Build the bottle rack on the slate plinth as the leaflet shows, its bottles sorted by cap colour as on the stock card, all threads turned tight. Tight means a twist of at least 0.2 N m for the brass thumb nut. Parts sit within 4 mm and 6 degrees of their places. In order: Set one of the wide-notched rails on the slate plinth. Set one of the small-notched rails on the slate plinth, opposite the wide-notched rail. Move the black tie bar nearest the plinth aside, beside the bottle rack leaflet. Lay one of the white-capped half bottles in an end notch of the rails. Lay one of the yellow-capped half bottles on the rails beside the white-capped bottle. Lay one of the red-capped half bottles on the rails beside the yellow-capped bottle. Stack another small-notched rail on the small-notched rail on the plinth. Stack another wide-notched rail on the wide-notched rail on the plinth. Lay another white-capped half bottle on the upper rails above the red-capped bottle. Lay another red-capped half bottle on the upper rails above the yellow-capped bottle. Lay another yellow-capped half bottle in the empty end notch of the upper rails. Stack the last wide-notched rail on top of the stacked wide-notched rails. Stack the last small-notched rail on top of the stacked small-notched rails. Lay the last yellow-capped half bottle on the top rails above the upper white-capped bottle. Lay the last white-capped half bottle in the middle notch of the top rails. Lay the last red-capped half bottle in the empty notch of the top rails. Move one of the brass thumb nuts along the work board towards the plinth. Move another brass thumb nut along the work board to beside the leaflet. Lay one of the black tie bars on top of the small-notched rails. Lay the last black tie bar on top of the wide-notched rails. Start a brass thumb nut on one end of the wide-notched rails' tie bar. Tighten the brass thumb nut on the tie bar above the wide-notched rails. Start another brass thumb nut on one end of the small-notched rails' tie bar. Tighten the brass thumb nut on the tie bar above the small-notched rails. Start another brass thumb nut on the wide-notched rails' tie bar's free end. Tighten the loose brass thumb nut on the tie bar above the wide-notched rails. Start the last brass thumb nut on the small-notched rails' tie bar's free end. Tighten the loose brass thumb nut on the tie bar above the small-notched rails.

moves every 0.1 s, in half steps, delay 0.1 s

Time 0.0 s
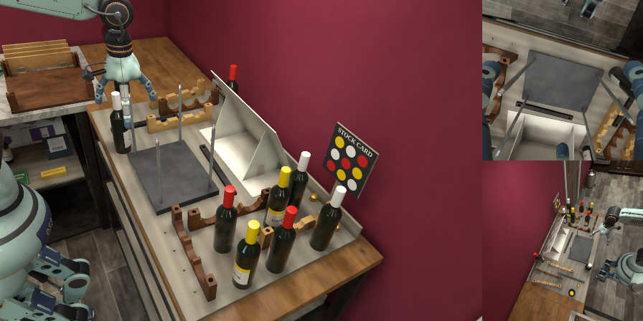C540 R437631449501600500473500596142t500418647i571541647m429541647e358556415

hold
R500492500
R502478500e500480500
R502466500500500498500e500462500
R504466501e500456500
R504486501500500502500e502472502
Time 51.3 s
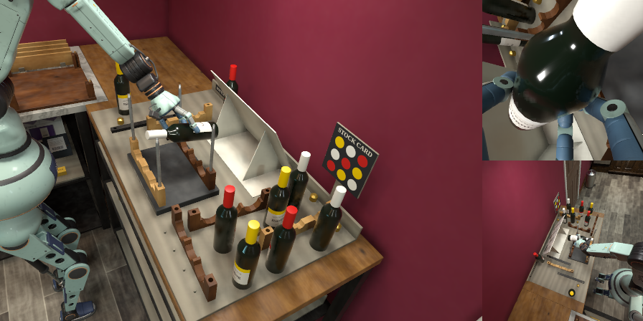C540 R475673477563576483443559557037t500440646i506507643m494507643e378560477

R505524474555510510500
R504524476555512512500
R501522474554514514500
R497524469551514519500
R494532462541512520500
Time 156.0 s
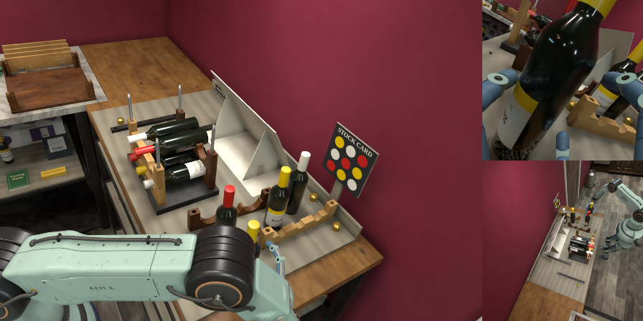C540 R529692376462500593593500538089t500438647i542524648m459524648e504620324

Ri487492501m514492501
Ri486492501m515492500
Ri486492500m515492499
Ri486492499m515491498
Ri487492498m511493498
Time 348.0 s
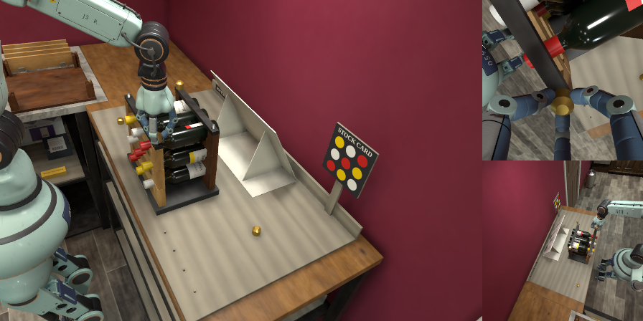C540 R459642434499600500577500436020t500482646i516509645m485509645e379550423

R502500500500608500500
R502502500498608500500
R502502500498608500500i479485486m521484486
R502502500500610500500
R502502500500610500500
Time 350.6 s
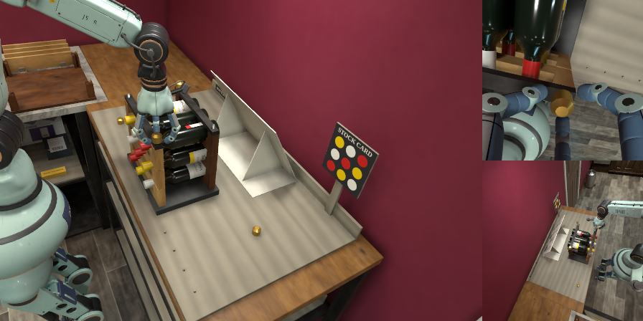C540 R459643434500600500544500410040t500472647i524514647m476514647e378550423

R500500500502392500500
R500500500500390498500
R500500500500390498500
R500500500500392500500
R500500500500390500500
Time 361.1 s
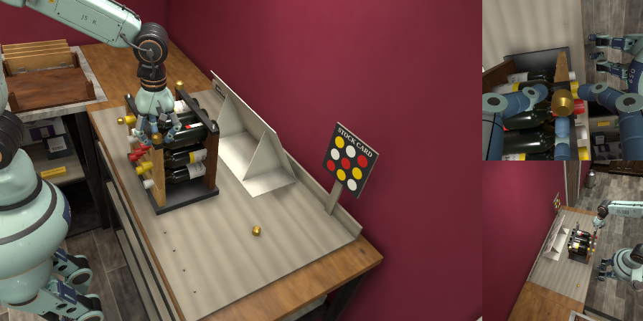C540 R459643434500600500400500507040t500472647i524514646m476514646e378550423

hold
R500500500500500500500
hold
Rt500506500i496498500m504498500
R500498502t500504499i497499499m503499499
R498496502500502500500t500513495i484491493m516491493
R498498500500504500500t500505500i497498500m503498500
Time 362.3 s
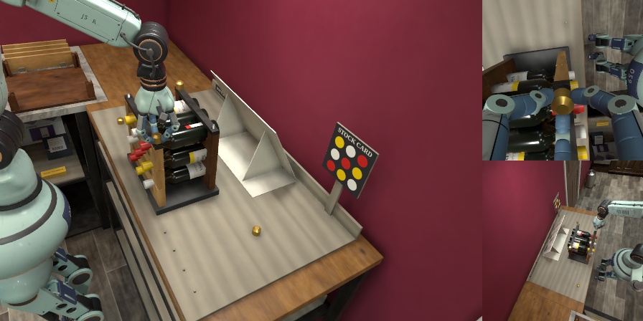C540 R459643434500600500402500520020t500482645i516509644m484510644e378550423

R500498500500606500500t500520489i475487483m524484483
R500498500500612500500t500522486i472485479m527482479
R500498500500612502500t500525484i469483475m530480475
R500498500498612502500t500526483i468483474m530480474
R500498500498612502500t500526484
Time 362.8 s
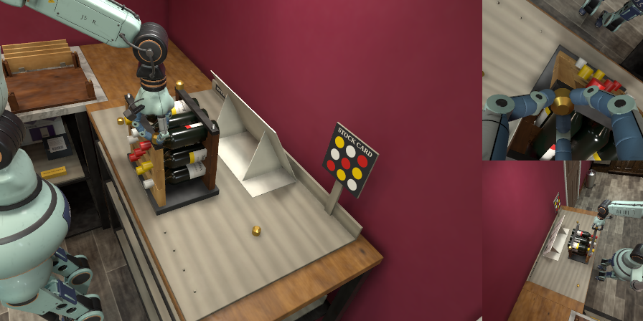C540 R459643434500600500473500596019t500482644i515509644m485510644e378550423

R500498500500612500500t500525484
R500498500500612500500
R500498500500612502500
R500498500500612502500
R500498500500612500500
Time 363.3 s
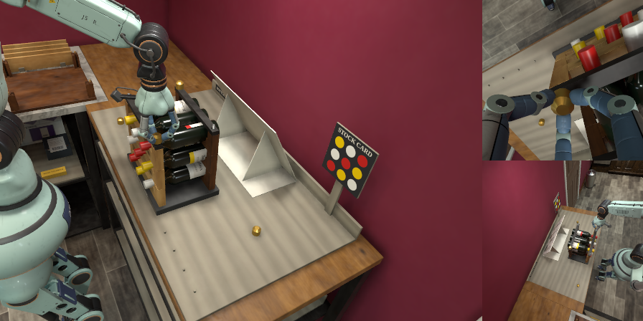C540 R459643434499600500562500578019t500482644i515508644m485510644e378550423

R498498500498610500500m529479475
R500498500500612502500
R500498500500612502500
R498498498500612500500
R498498500500610500500
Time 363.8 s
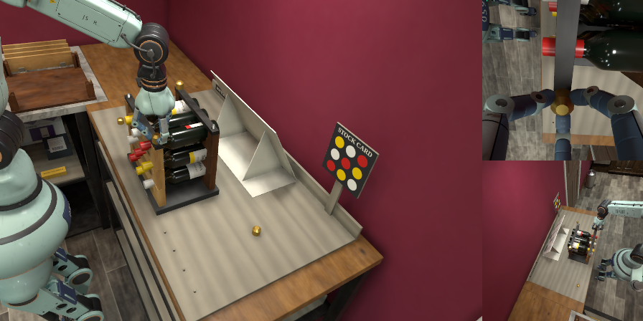C540 R459643434500600500599500486019t500482644i515509644m485510644e378550423

R498498500500612500500
R498498500500612502500
R498498500500612502500
R498498500500612500500
R498498500500612500500
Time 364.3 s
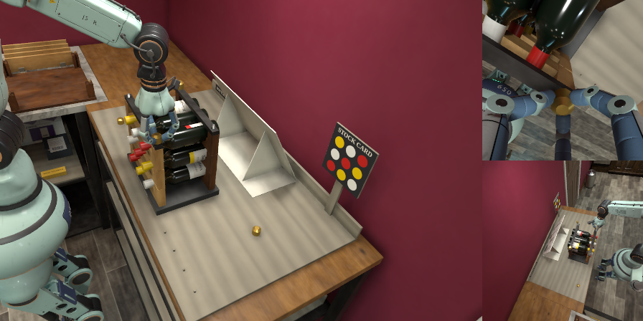C540 R459643434500600500529500404019t500482644i515509644m485509644e378550423

R498498500500612500500
R500498500500612500500
R500498500500612500500
R500498500500612500500m529478475
R500498500498612502500
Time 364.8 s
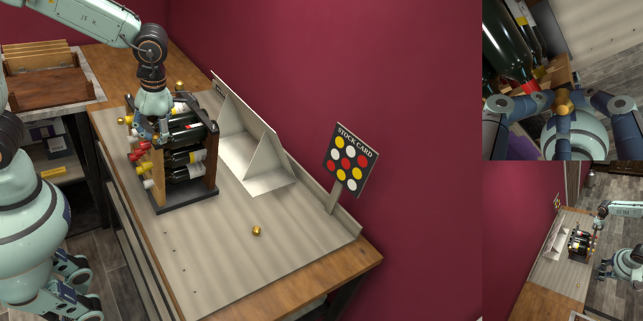C540 R459643434500600500440501420019t500482644i515509644m485509644e378550423

R500498500498604502500
R500498500500566500500
R500498500500524498500
hold
hold
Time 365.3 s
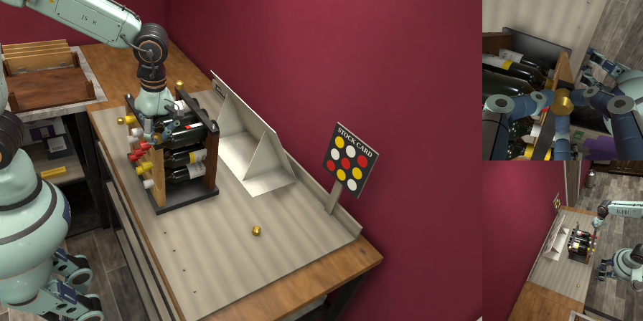C540 R459643434500600500405500468019t500482644i515509644m484509644e378550423

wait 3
R500496500
hold
hold
Rt500514493i483490489m516488490
R500496500500498500500t500499500i499500500m501500500
R500496500500494500500t500498500i502501500m499501500
R500498500500486500500t500497500i503502500m497502500
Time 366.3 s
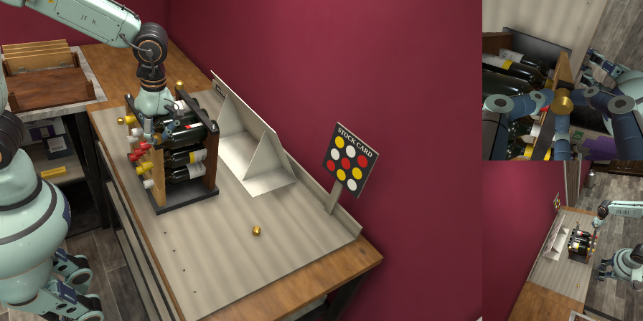C540 R459643434500600500406500465025t500479645i517510645m482510645e378550423

R500500500500450500500t500498500
R500500500500412500500
R500500500500394500500t500498500i503501500m498501500
R500500500500392500500t500497501i504502501m497502501
R500500500502392500500t500496502i504502502m497502502
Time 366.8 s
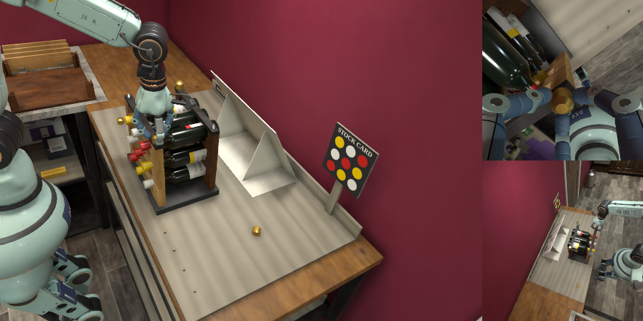C540 R459642434500600500455500411031t500476645i520512645m479512645e378550423

R500500500502390500500i504502502m497502502
R500500500500390498500t500497501
R500500500500390498500
R500500500500390500500
R500500500500392500500
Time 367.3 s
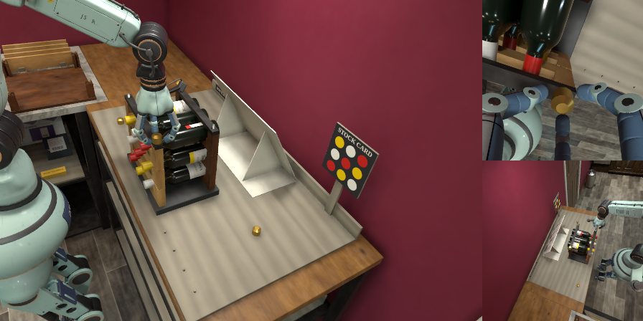C540 R459642434500600500552500415039t500472647i524514646m477513647e378550423

R500500500502390500500
R500500500502392500500
R500500500500392500500
R500500500500392500500
R500500500500392500500
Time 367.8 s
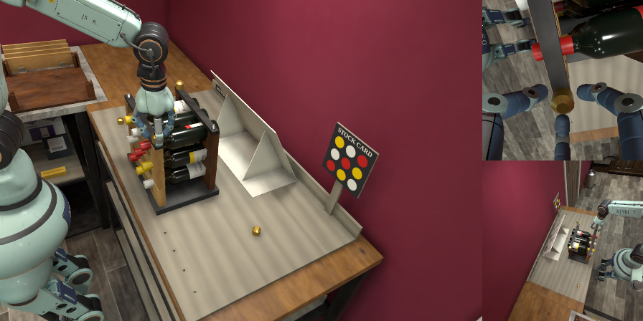C540 R459642434500600500600500500039t500472647i524514646m477513647e378550423

R500500500500392500500
R500500500500388500500
R500500500502390500500
R500500500502392500500
R500500500500392498500
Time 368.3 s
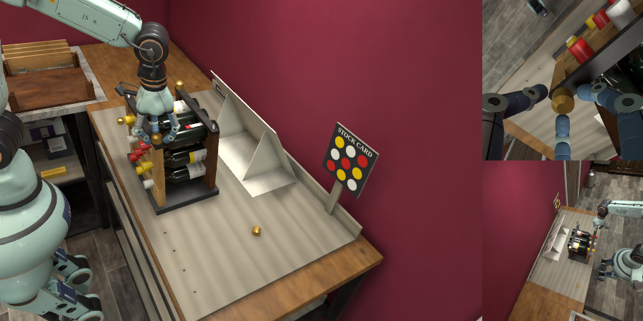C540 R459642434499600500553500585039t500472647i524514646m477513647e378550423

R500500500500390498500
R500500500500390500500
R500500500500390500500
R500500500500390500500
R500500500500390500500
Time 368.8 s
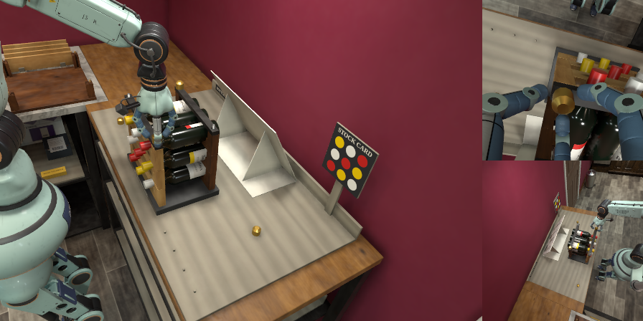C540 R459642434500600500455500589039t500472647i524514646m477513647e378550423

R500500500500392500500
R500500500502390498500
R500500500502396498500
R500502500500420500500
R500504500500448500500
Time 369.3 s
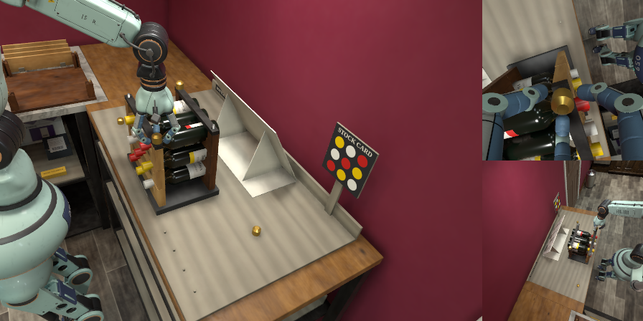C540 R459643434500600500401500517039t500472647i524514646m477513647e378550423

R502502500500476500500
hold
R500500500
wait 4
R500502500
hold
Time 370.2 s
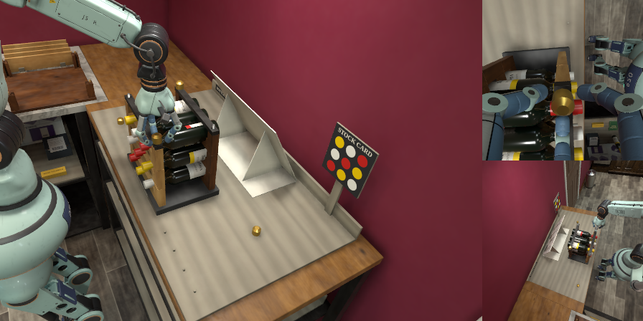C540 R459643434500600500400500507039t500472647i524514646m477513647e378550423

hold
hold
R500498500t500511500i491495500m504497500
R498496500500502500500
Rt500506500i495497500m505497500
R500500500500504500500i497498500m505498500
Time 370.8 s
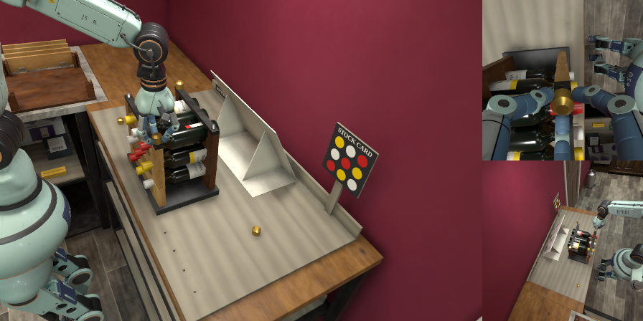C540 R459643434500600500400500508025t500480647i517510647m481511647e378550423

R500500500500510500500t500502499i499499500m503499500
R500500500500520500500t500509496i491495495m508496496
R500500500500554500500t500514494i484491491m513492492
R500500500500590500500t500514494i483491491m514491492
R500498500500606500500t500514494i483491491m514490492
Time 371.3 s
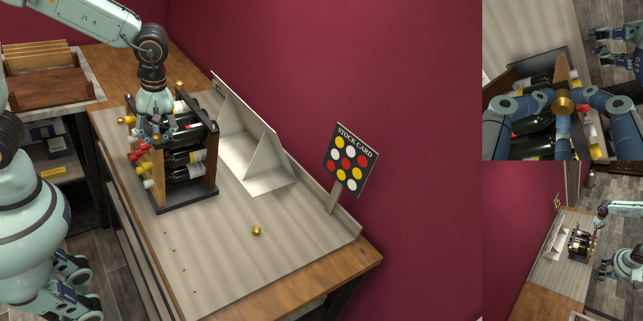C540 R459643434500600500411500546021t500483646i516508646m484510646e378550423

R500498500500612500500i482491490m515489491
R500498500500610502500t500515493i480490489m516488490
R500498500500610502500
R500498500498612500500t500514493i481491489
R500498500498612500500i482491490m515489491
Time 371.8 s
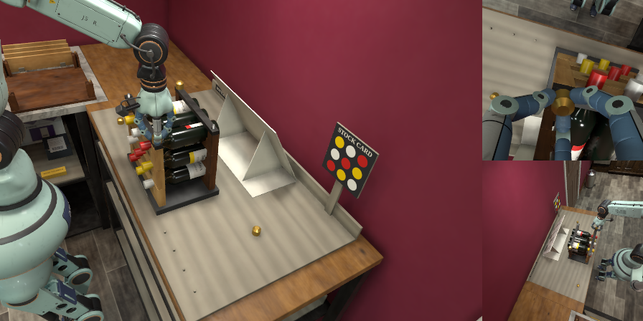C540 R459643434500600500494500600020t500483646i516509646m484510646e378550423

R502498500500612500500
R502498498500612500500
R502498498500612500500t500513494i482492491m514489492
R502498498500612500500
R502498498500612500500
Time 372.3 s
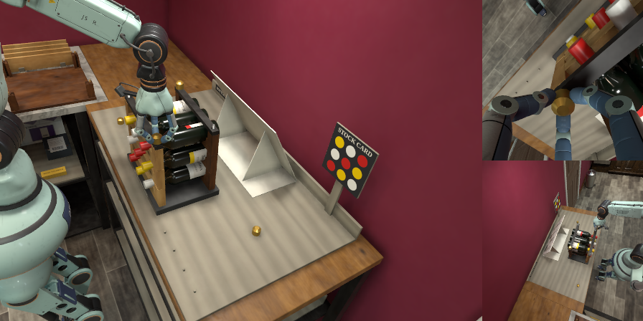C540 R459643434500600500583500556020t500483646i516509646m484510646e378550423

R502498498500610500500
R502498498500612500500m512489492
R500498498500612500500t500512494i483493491
R501498496500614502500m512490493
R501498496500612502500
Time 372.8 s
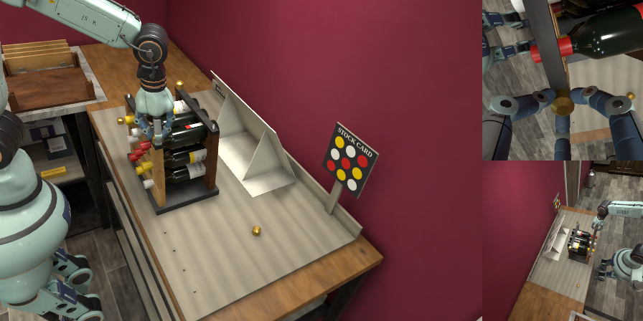C540 R459643434500600501590501456021t500482647i516509646m484510646e378550423

R501498496498610500500
R499498496498612500500
R498498498500610500500t500514493i482493491m513490492
R498498498500610500500
R498498498500612502500i482492490m514490491
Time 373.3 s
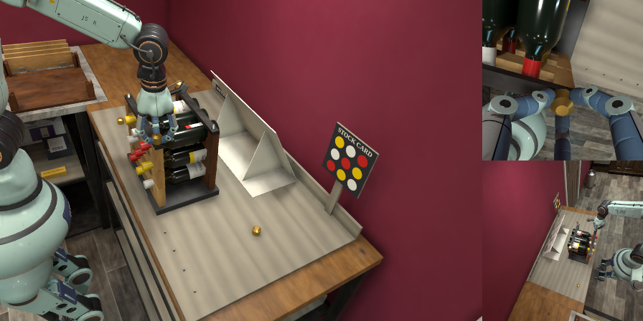C540 R459643434500600501508501400020t500482646i515509646m483509646e378550423

R498498498498612502500
R498498498498612502500
R498498500500610500500t500515493i481492490m516489491
R498498500500610500500i481491489m516489490
R498498500498604500500t500515492m517488490
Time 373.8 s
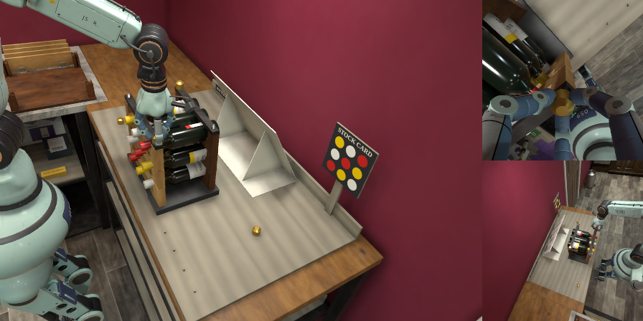C540 R459643434500600500418501442020t500482646i515509646m483509646e378550423

R498498500498566500500
R498498500500524500500
Rt500516493i480491489
Rt500516492i479490488m518488489
Rt500513494i484492491m514491492
Rt500504498i495497498m505497498
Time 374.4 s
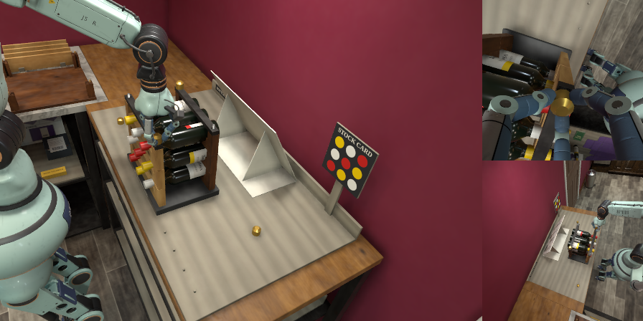C540 R459643434501600500405500468020t500482646i515509646m483509646e378550423

R498498500500498500500t500499500i501500500m499501500
R498498500500494500500t500497500i503502500m497502500
R500500500500484500500t500496500i504503500m496502500
R500500500500450500500t500492499i508505500m493504500
R500500500500412500500i506504500m496503500
R500500500500394500500t500496500
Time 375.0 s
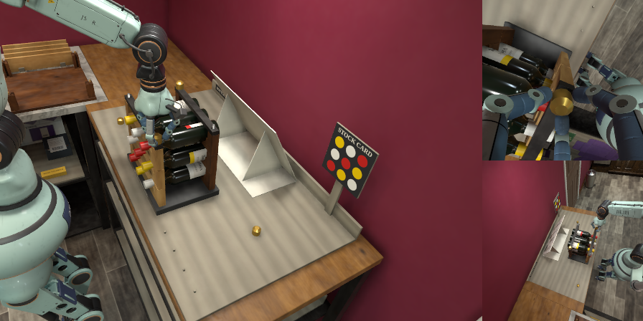C540 R459643434501600500417500444035t500474646i521513646m477513646e378550423

R500500500502392500500
R500500500502392500500
R500500500500390500500
R500500500500390500500
R500500500500392500500
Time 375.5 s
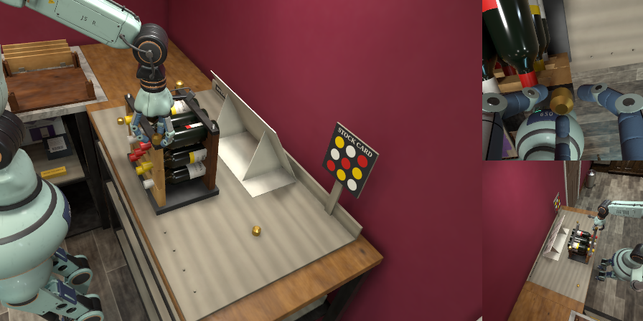C540 R459643434500600500504500400040t500472646i524514646m476514646e378550423

R500500500502390498500
R500500500502390498500
R500500500500392500500
R502500500500390500500
R502500500500390500500
